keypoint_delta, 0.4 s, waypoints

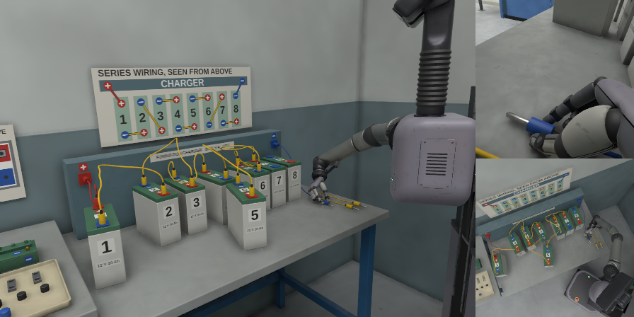R 338 491 1294, 33 75 -57, -86 0 -51, 6, tips 14 25 106, 13 51 106, 5 36 62, -8 34 55. Base. Camera 503, -1 22 97, 100 4 0

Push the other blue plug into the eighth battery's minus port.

R501488499494500497504500503t501516494i503485494m500500497r500500497 B500500500
